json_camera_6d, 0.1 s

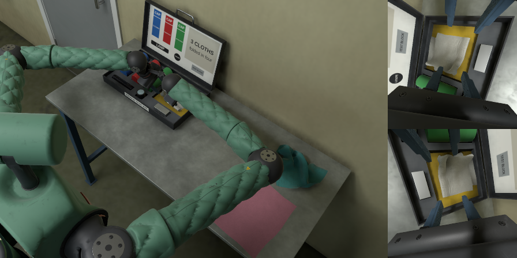R -68 -136 1629, 7 18 98, 60 -79 10, 46. L -152 -195 1669, 41 40 82, -59 80 -10, 44. Base. Camera 1317, 3 -61 -79
{"right": {"position": [-0.068, -0.136, 1.629], "rotation": [-0.798, -0.579, 0.163, 0.598, -0.795, 0.105], "gripper": 0.046}, "left": {"position": [-0.152, -0.195, 1.669], "rotation": [0.696, 0.445, -0.564, -0.593, 0.799, -0.101], "gripper": 0.044}, "base": [0.000, 0.000, 0.000]}

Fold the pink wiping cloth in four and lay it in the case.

{"right": {"position": [-0.057, -0.127, 1.593], "rotation": [-0.799, -0.578, 0.167, 0.597, -0.794, 0.109], "gripper": 0.046}, "left": {"position": [-0.148, -0.190, 1.637], "rotation": [0.700, 0.444, -0.559, -0.593, 0.798, -0.109], "gripper": 0.050}, "base": [0.000, 0.000, 0.000]}
